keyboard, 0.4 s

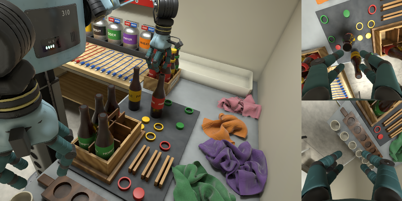R -156 298 190, 0 100 0, 90 0 43, 43, tips 19 -29 131, 19 30 131, -19 30 131, -19 -29 131. L 66 333 706, -1 100 -1, -65 -1 -76, 35, tips 19 25 131, 19 -26 131, -19 -26 131, -19 26 131. Base. Camera 608, 6 59 81, 99 -11 0

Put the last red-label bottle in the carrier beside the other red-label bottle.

R> x1 L> d2 f3 w1
